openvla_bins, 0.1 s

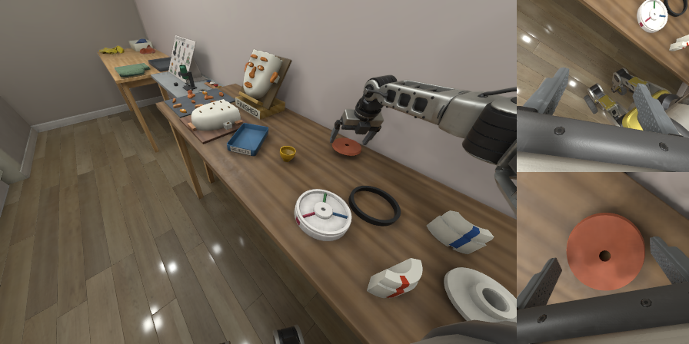R 336 -119 663, 3 52 86, 99 8 -8, 110. L -256 -43 85, 38 35 86, 84 26 -47, 80. Base. Head -10 44. Camera 428, 0 -72 -70

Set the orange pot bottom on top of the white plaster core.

128 131 131 128 128 128 254 128 128 128 128 128 128 185 128 128 128 128 128
